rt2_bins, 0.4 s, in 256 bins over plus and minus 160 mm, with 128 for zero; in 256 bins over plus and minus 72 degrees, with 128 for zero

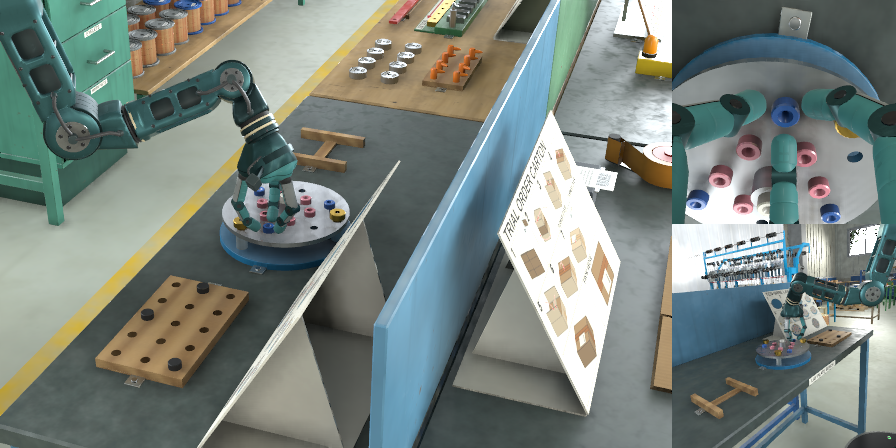R 448 -151 72, 0 0 -100, -40 92 0, 28, tips 0 -22 152, 19 11 152, -19 11 152. Base. Camera -131 -1537 940, 39 77 -50, 89 -45 1

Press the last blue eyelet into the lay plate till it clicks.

0 128 128 131 128 128 128 206 128 128 128 127 128 128 129 128 128 128 128 128
